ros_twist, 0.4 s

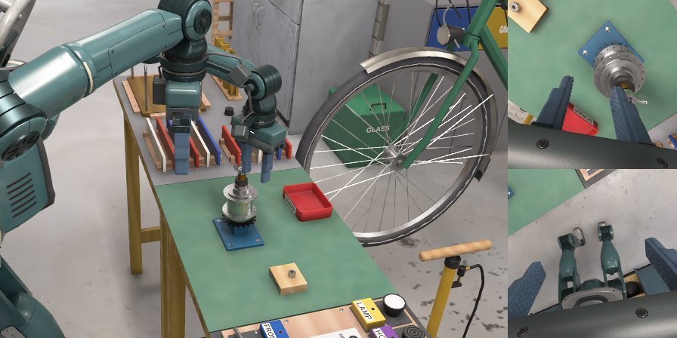R 402 -109 416, 0 0 -100, 0 -100 0, 110. L 548 185 192, 1 0 -100, -73 68 -1, 42. Base. Camera 431 -971 904, 8 85 -52, 100 -6 7

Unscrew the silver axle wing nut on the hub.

right_twist: {linear: {x: 0.000, y: 0.000, z: 0.000}, angular: {x: 0.00, y: 0.00, z: 0.00}}
right_gripper: {position: 0.110}
left_twist: {linear: {x: -0.002, y: 0.055, z: 0.000}, angular: {x: 0.02, y: 0.00, z: -0.67}}
left_gripper: {position: 0.042}
cmd_vel: {linear: {x: 0.000, y: 0.000}, angular: {z: 0.000}}
